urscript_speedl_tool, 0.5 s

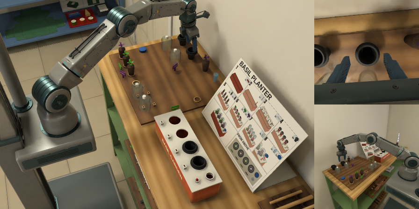R 152 1078 1420, 16 99 6, 35 0 -93, 64. Base. Camera 1174, -1 73 69, 100 1 0

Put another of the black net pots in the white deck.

speedl(in_tool([-0.006, 0.002, 0.040, 0.00, 0.00, 0.00]), a=5)
rq_move(106)
set_base([0.000, 0.000, 0.000])
